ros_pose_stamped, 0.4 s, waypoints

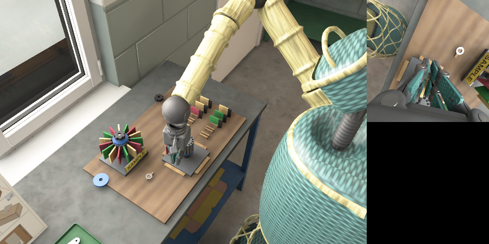R 491 122 119, 0 0 -100, 97 23 0, 6. Camera 59 681 1046, 40 -56 -73, -81 -59 0
pose: {position: {x: 0.4913, y: 0.1222, z: 0.1192}, orientation: {x: -0.621, y: -0.784, z: 0.000, w: 0.002}}
gripper: {position: 0.0056}

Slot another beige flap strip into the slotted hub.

pose: {position: {x: 0.4912, y: 0.1226, z: 0.1065}, orientation: {x: -0.622, y: -0.783, z: -0.001, w: 0.002}}
gripper: {position: 0.0160}
